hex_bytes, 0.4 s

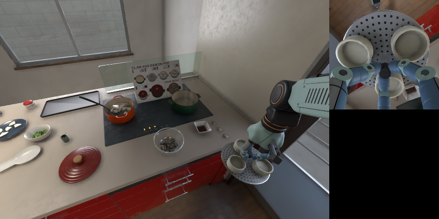R 310 445 262, 0 100 -1, -69 0 72, 13, tips 0 -13 145, 14 8 146, -12 7 145. Base. Camera 719, 0 66 75, 100 0 0

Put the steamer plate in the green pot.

800800800800800800FFF800800800800800800800800800B725AEAB0
